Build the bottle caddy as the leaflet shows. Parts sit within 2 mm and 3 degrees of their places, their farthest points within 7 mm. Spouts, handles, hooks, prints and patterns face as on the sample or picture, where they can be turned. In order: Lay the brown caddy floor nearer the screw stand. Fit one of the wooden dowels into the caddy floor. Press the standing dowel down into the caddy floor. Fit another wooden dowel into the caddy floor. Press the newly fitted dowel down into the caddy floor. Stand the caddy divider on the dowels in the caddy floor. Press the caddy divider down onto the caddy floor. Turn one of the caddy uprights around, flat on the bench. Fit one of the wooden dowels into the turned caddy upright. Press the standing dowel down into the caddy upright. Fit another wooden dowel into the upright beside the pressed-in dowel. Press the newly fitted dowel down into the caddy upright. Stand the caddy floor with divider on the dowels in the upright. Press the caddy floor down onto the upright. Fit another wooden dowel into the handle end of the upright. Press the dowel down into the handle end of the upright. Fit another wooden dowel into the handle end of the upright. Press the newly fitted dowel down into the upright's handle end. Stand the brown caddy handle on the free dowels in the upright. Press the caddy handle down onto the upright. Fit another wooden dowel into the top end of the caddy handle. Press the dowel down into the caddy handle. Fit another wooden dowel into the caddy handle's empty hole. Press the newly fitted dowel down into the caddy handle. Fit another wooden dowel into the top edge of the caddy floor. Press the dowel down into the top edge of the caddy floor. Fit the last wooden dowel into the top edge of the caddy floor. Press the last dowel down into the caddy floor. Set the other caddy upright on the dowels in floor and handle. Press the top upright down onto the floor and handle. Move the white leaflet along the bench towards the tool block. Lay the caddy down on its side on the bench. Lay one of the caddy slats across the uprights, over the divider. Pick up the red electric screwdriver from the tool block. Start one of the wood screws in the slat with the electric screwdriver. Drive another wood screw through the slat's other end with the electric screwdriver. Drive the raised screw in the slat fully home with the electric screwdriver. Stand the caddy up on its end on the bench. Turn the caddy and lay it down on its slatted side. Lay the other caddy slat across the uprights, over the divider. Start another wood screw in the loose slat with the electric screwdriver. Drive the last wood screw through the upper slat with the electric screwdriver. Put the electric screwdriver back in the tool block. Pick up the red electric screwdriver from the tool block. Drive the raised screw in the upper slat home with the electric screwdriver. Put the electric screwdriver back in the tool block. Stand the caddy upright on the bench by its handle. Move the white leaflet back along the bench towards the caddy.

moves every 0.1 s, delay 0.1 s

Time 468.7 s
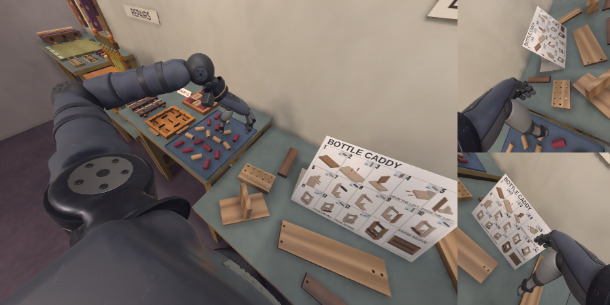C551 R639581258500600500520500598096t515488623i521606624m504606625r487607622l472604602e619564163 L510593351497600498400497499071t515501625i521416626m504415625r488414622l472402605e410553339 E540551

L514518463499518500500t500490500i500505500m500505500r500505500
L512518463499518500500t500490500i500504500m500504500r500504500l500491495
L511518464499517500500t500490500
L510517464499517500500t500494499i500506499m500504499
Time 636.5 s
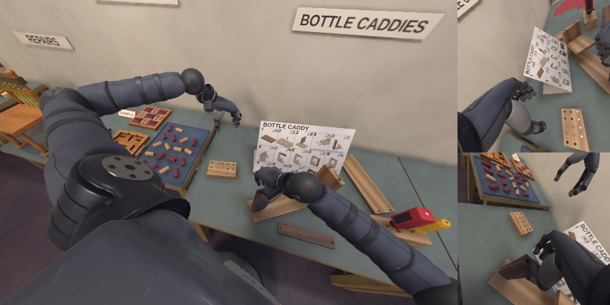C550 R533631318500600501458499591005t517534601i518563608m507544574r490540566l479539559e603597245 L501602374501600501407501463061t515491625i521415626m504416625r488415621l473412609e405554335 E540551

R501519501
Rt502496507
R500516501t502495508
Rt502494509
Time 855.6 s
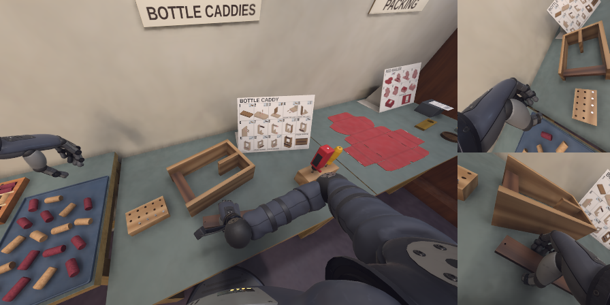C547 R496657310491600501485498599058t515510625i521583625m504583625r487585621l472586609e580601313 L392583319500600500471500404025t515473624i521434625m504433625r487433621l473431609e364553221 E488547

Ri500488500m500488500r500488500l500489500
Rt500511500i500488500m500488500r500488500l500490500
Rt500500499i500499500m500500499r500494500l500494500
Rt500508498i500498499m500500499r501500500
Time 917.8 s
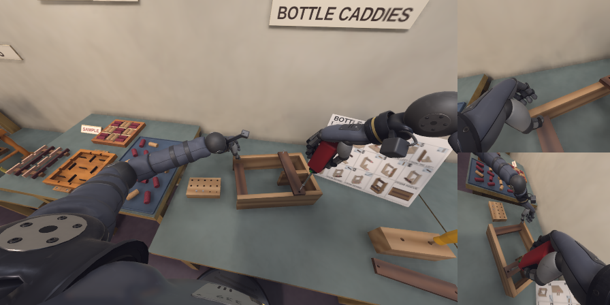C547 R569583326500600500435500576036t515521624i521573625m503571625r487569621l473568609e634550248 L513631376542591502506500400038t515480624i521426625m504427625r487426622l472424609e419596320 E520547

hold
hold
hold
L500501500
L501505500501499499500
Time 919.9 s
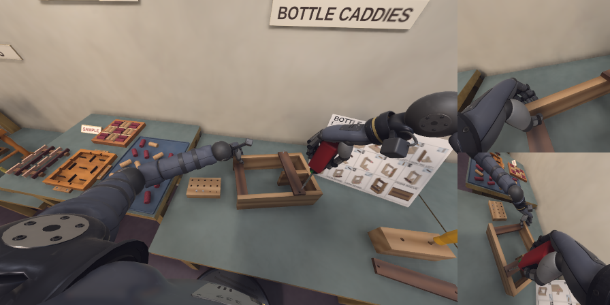C547 R569583326500600500435500576036t515521624i521573625m503571625r488570621l473568609e634550248 L518640376543590503507500400024t515474624i521434625m504436625r488435622l472433609e424601318 E520547

Li500504500m500505500r500505500l500505500
Lt500497500i500504500m500505500r500505500l500505500
Lt500497500i500504500m500502500r500505500l500505500
Lt500497500i500504500m500500499r500501500l500505500
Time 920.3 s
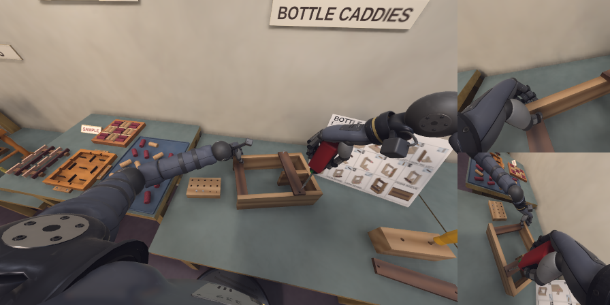C547 R569583326500600500435500576036t515521624i521573625m503571625r488570621l473568609e634550248 L518640376543590503507501400017t516472624i521438625m504440626r487440622l472440609e424601318 E520547

Lt499501500i500504500r500499500l501505500
Li500504500m500499500l501505500
Lt500499500i501500500r500501499l501501500
Lt501491499i500502499m500501500r500502499l500499500
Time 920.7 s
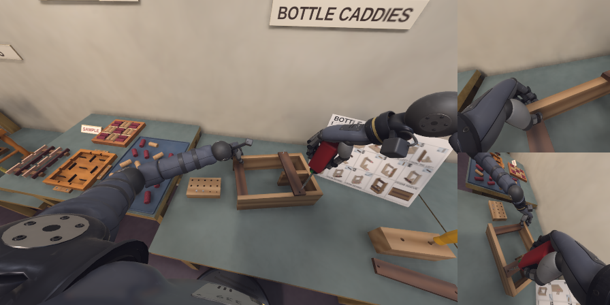C547 R569583326500600500435500576036t515521624i521573625m503571625r488570621l473568609e634550248 L518640376543590503506500400017t515473624i521442625m504439625r487440622l472444610e424601318 E520547

Lt501484496i500504498m500503499
Lt501481495i499508497m500504498l500500499
Lt500489497i499505498m500502499l501502499
Lt501488497i499506498m500502499r500502499
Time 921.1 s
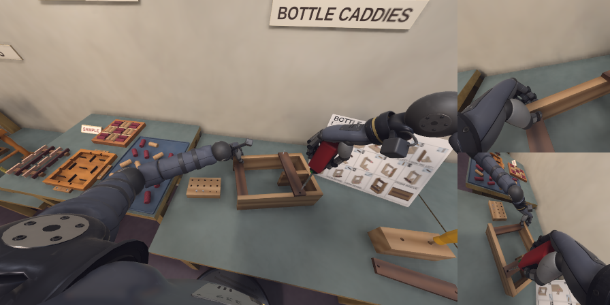C547 R569583326500600500435500576036t515521624i521573625m503571625r488570621l473568609e634550248 L518640376543590503506500400014t515470624i521441625m504441624r487441621l472442609e424601318 E520547

Lt501486496i500507498
Lt501484495i500508497m500503499
hold
R500501500
R501503499500500501500
R502506499
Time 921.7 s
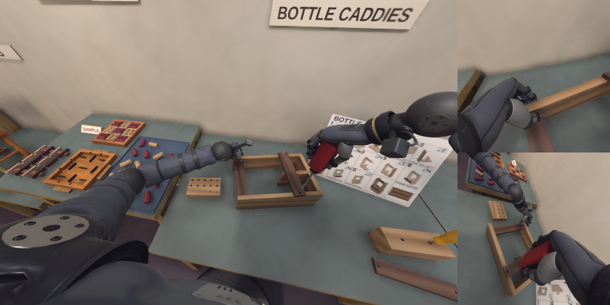C547 R569584326500600500435500576036t515521624i521573625m503571625r488570621l473568609e635551247 L518640376543590503506500400013t515470624i521442625m504441624r487441621l472442609e424601318 E520547

R501507499
R500506499
R500504500
R500502500
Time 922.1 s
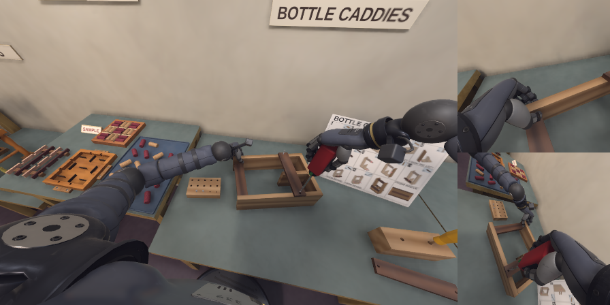C547 R569587325499600500435500576036t515521624i521573625m503571625r488570621l473568609e635552247 L518640376543590503506500400013t515470624i521442625m504441624r487441621l472442609e424601318 E520547

hold
hold
hold
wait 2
R499500499
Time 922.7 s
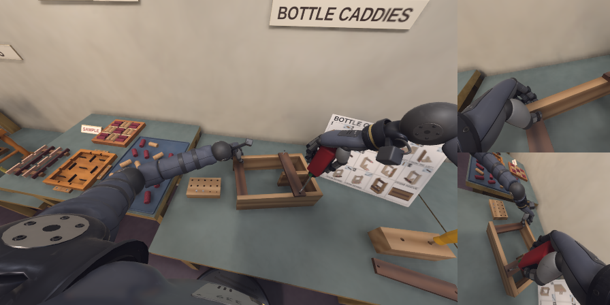C547 R570587325499600500435500576036t515521624i521573625m503571625r488570621l473568609e635552247 L518640376543590503506500400013t515470624i521442625m504441624r487441621l472442609e424601318 E520547

R499501498500499499500
R499502498
R500503499
R500504500
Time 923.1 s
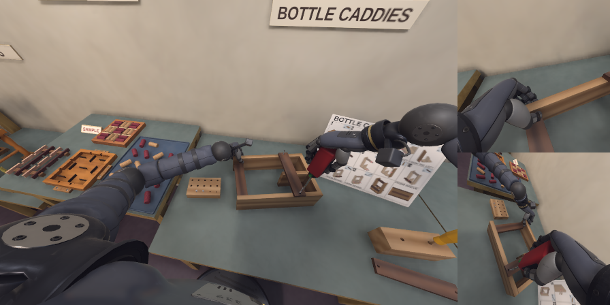C547 R569588325500600500434500575036t515521624i521573625m503571625r488570621l473568609e635552247 L518640376543590503506500400013t515470624i521442625m504441625r487441621l472442609e424601318 E520547

hold
hold
hold
hold
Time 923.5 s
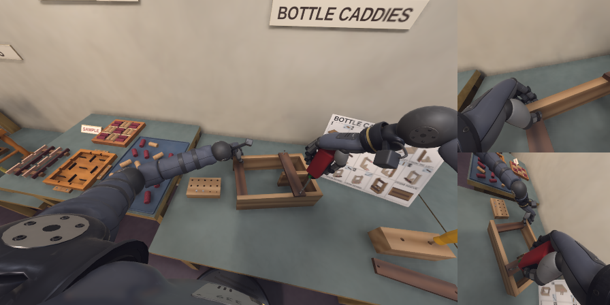C547 R569589325500600499434501575036t515521624i521573625m503572625r488570621l473568609e635553246 L518640376543590503506500400013t515470624i521442625m504441625r487441621l472442609e424601318 E520547

hold
R499499500
R499500500
hold
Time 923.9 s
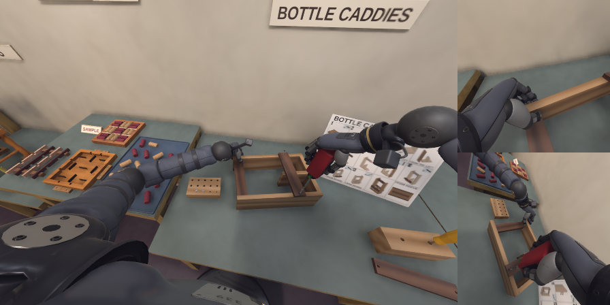C547 R569589325500600500434500575036t515521624i521573625m503572625r488570621l473568609e635553247 L518640376543590503506500400013t515470624i521442625m504441625r487441621l472442609e424601318 E520547

hold
hold
R500500500
R500502500
R500504500
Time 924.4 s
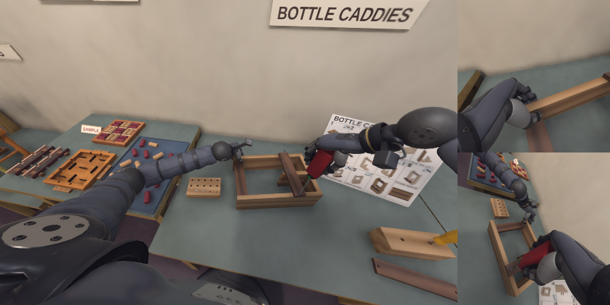C547 R569590325500600499434500575036t515521624i521573625m503572625r488570621l473568609e635553246 L518640376543590503506500400013t515470624i521442625m504441625r487441621l472442609e424601318 E520547

R500504500
R500505499
R500506499
hold
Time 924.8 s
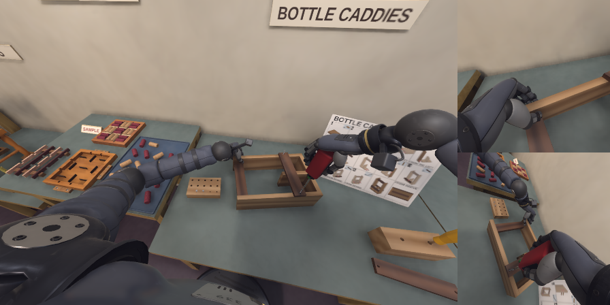C547 R569590325500600500434500575036t515521624i521573625m503571625r488570621l473568609e635554246 L518640377543590503506501400013t515470624i521442625m504441625r487441621l472442609e424601318 E520547

R500505500
hold
R500503500
R501502499
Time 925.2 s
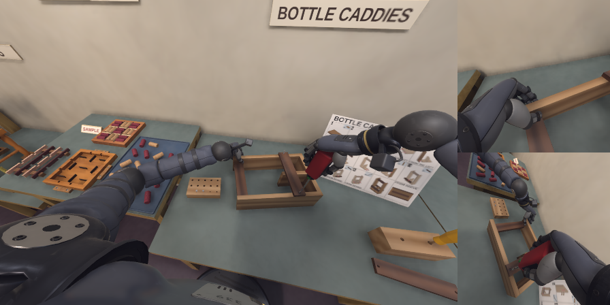C547 R569591325500600500434500575036t515521624i521573625m503572625r488570621l473568609e635554246 L518640376543590503506500400013t515470624i521442625m504441625r487441621l472442609e424601318 E520547

hold
hold
hold
hold
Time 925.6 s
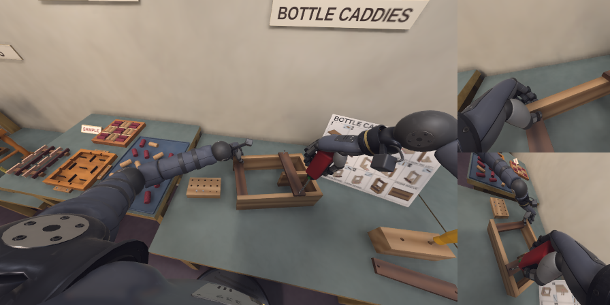C547 R570591325500600500434500575036t515521624i521573625m503572625r488570621l473568609e635554246 L518640376543590503506500400013t515470624i521442625m504441625r487441621l472442609e424601318 E520547

hold
R500501500
R500499500
R500498500
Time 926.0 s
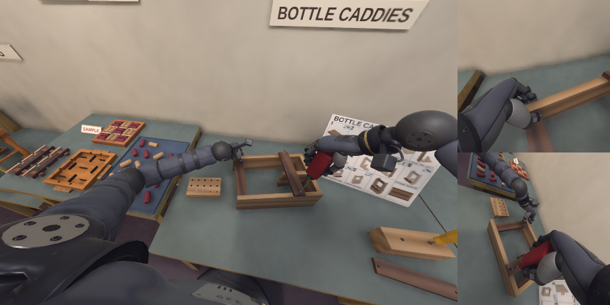C547 R570591325500600500434500575036t515521624i521573625m503572625r488570621l473568609e635554246 L518640376543590503506500400013t515470624i521442625m504441625r487441621l472442609e424601318 E520547

R500497500
hold
Li500507498
R499498500
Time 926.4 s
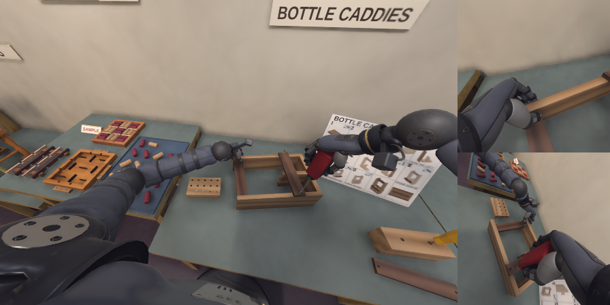C547 R570590325500600500434500575036t515521624i521573625m503571625r488570621l473568609e635554246 L518640376543590503506500400013t515470624i521442625m504441625r487441621l472442609e424601318 E520547

hold
Rm501489496r500495499
hold
hold
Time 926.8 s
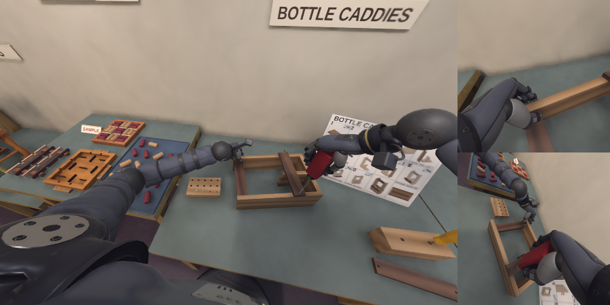C547 R569590325500600500434500575036t515521624i521573625m504571625r487570621l473568609e635554246 L518640376543590503506500400013t515470624i522442625m504441625r487441621l472442609e424601318 E520547

R499499500
R498499501
R497499501
R497499501
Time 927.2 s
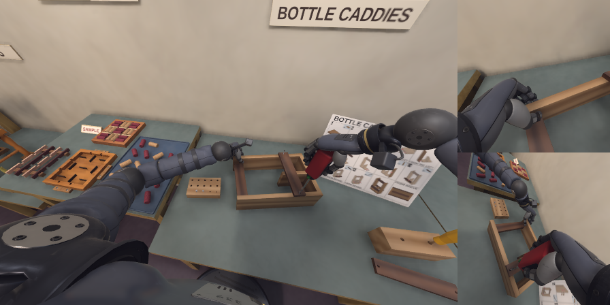C547 R569590325500600500434500575036t515521624i521573625m504571625r487570622l473568609e635554247 L518640376543590503506500400013t515470624i522442625m504441625r487441621l472442609e424601318 E520547

R499498500
R501498500
hold
R501499500
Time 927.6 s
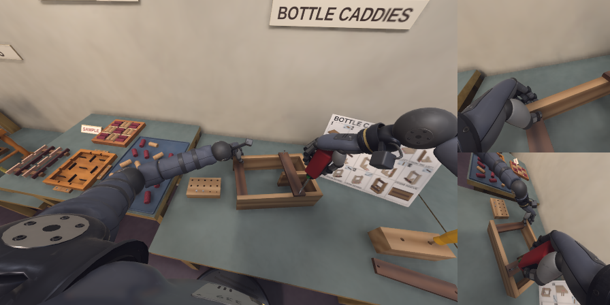C547 R569590325500600500434500575036t515521624i521573625m504571625r487570622l473568609e635554247 L518640376543590503506500400013t515470624i522442625m504441625r487441621l472442609e424601318 E520547

hold
hold
hold
R500501500
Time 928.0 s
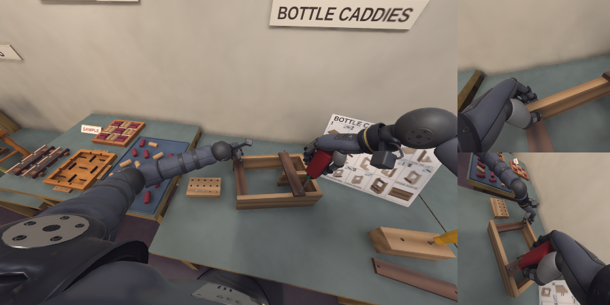C547 R569590325500600499434500575036t515521624i521573625m504571625r487570622l473568609e635554247 L518640376543590503506500400013t515470624i522442625m504441625r487441621l472442609e424601318 E520547

R500503500
R500504499
R501503499
hold
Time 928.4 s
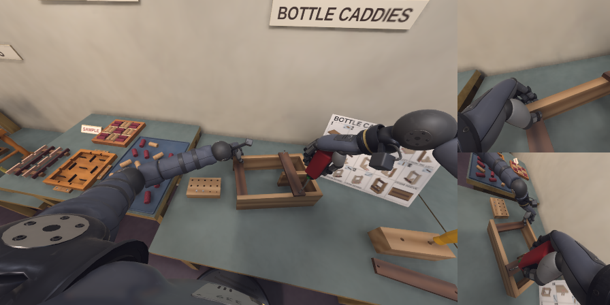C547 R569591326500600500434500575036t515521624i521573625m504571625r487570621l473568609e635554247 L518640377543590503506501400013t515470624i522442625m504441625r487441621l472442609e424601318 E520547

hold
R500502500
hold
hold
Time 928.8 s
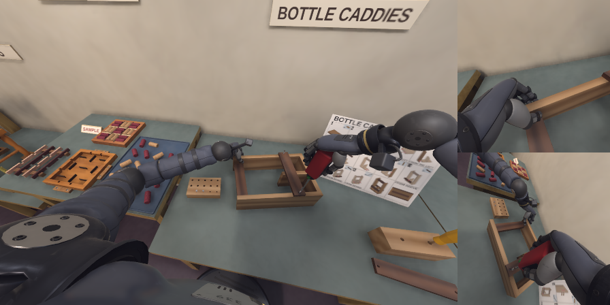C547 R569591326500600500434500575036t515521624i521573625m504571625r487570622l473568609e635554247 L518640376543590503506501400013t515470624i522442625m504441625r487441621l472442609e424601318 E520547

hold
hold
hold
hold
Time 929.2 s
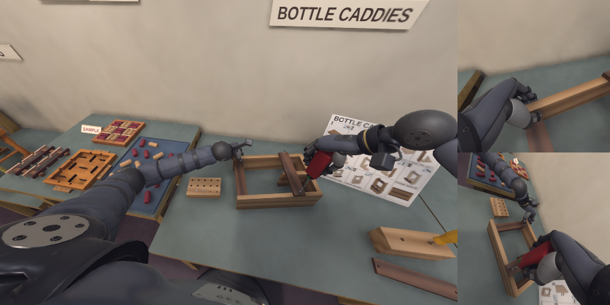C547 R569591326500600500434500575036t515521624i521573625m504571625r487570622l473568609e635554247 L518640376543590503506501400013t515470624i522442625m504441625r487441621l472442609e424601318 E520547

R500501500
R500499499
R500498500
R500497500
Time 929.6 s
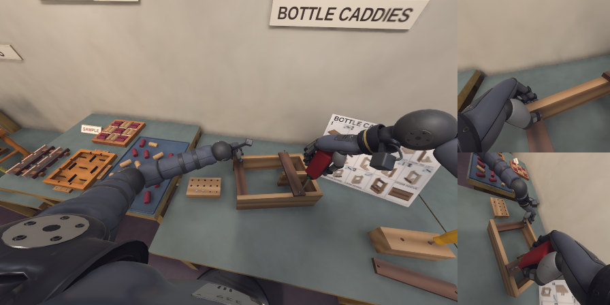C547 R569591325500600500434500575036t515521624i521573625m504571625r487570622l473568609e635554247 L518640376543590503506500400013t515470624i522442625m504441625r487441621l472442609e424601318 E520547

hold
hold
hold
hold
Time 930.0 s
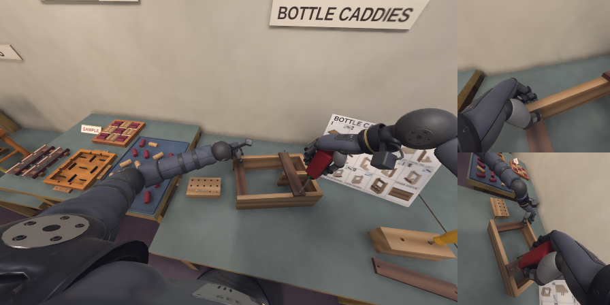C547 R569590325500600499434500575036t516521624i521573625m504571625r487569622l473568609e635554247 L518640376543590503506500400013t515470624i522442625m504441625r487441621l472442609e424601318 E520547

hold
R498498500
R497498500
R497499500
R497499500
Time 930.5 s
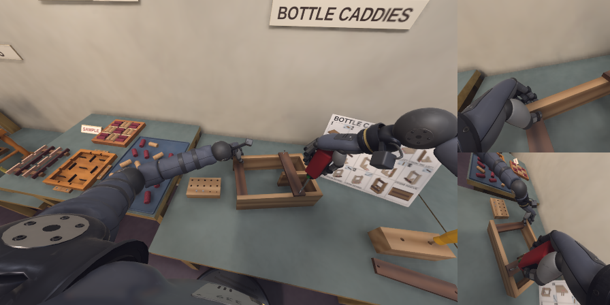C547 R569590326500600500434500575036t516521624i521573625m504571625r487569622l473568609e635554247 L518640376543590503506500400013t515470624i522442625m504441625r487441621l472442609e424601318 E520547

R499499499
R501499499
hold
hold
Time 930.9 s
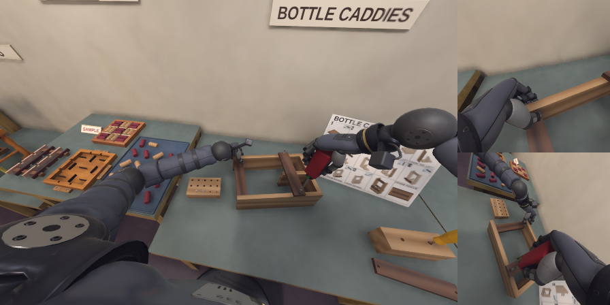C547 R569590325500600500434500575036t515521624i521573625m504571625r487569622l473568609e635554247 L518640376543590503506500400013t515470624i522442625m504441625r487441621l472442609e424601318 E520547

hold
hold
hold
R500500500
R500502501
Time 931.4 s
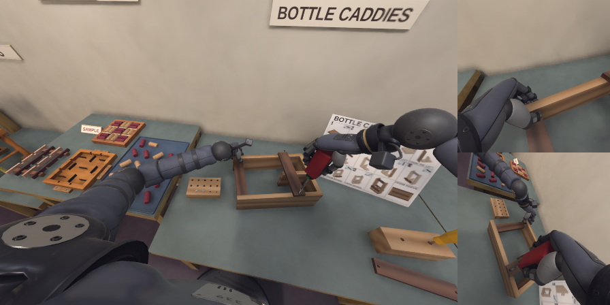C547 R569590325500600500434500575036t516521624i521573625m504571625r487569622l473568609e635554247 L518640376543590503506500400013t515470624i522442625m504441625r487441621l472442609e424601318 E520547

R500503501
R500503500e502498497
hold
hold
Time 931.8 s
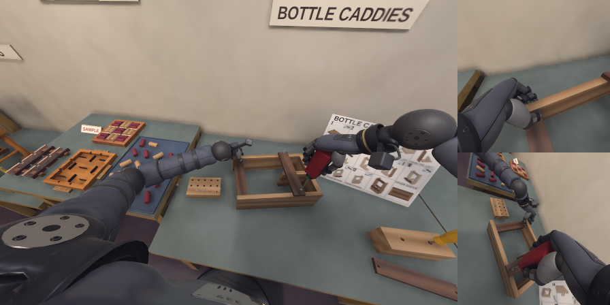C547 R569590326500600500434500575036t515521624i521573625m504571625r487570621l473568609e635553247 L518640377543590503506501400013t515470624i522442625m504441625r487441621l472442609e424601318 E520547

R501502500
hold
hold
hold
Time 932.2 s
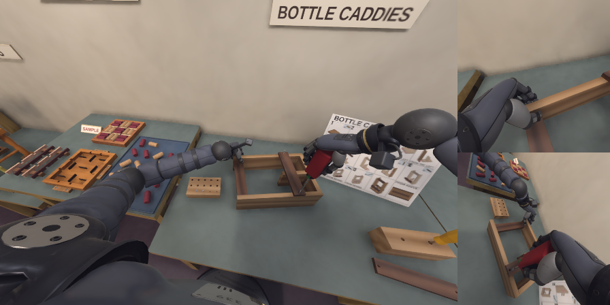C547 R569590326500600500434500575036t515521624i521573625m504571625r487570621l473568609e635553247 L518640376543590503506501400013t515470624i522442625m504441625r487441621l472442609e424601318 E520547

hold
hold
hold
R500501500
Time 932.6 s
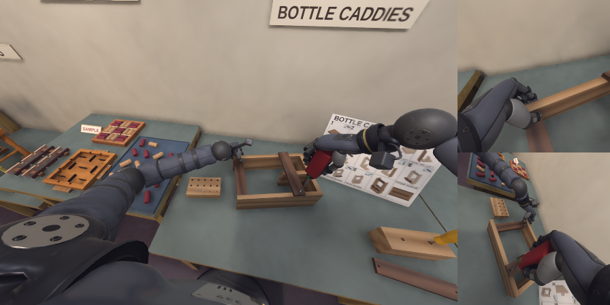C547 R569590326500600500434500575036t515521624i521573625m504571625r487570621l473568609e635553247 L518640376543590503506501400013t515470624i522442625m504441625r487441621l472442609e424601318 E520547

R500499500
R500498500
R500497500
hold
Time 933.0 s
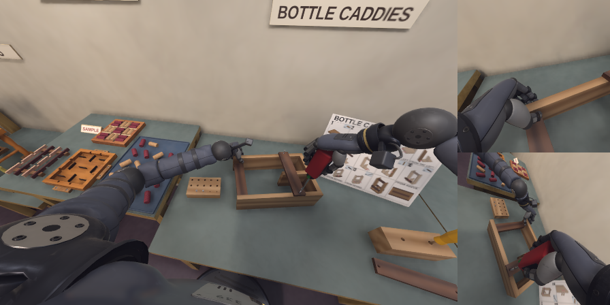C547 R569590326500600499434501575036t516521624i521573625m504571625r487569622l473568609e635553247 L518640376543590503506500400013t515470624i522442625m504441625r487441621l472442609e424601318 E520547

R499497500
hold
hold
hold
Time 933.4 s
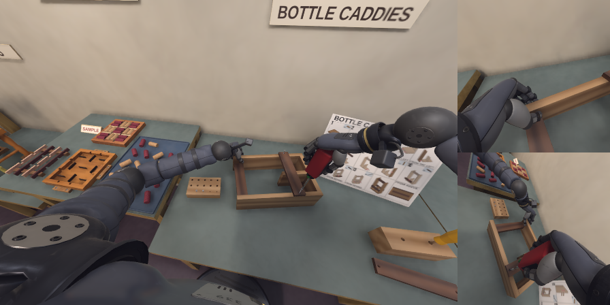C547 R569590326500600499434500575036t516521624i521573625m504571625r487569622l473568609e635553247 L518640376543590503506500400013t515470624i522442625m504441625r487441621l472442609e424601318 E520547

R502499500
R503498500 Lt500484495i499508497r501503499l501501500
R501498500
hold
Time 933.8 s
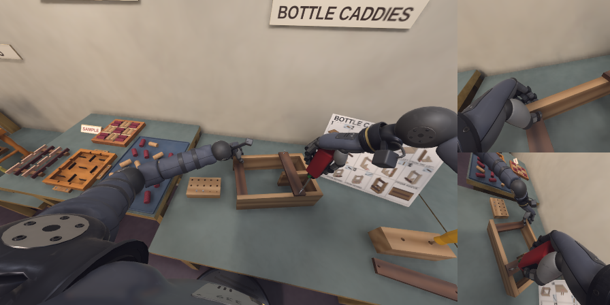C547 R570590326500600499434500575036t516521624i521573625m504571625r487569622l473568609e635553247 L518640376543590503506501400013t515470624i521442625m504441625r488441621l472442609e424601318 E520547

R498499499
hold
hold
hold
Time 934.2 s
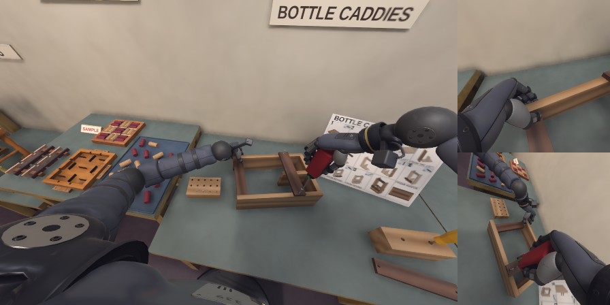C547 R569590326500600500434500575036t516521624i521573625m504571625r487569622l473568609e635553247 L518640376543590503506500400013t515470624i521442625m504441625r488441621l472442609e424601318 E520547

hold
R500501500
R499502500
R499504499
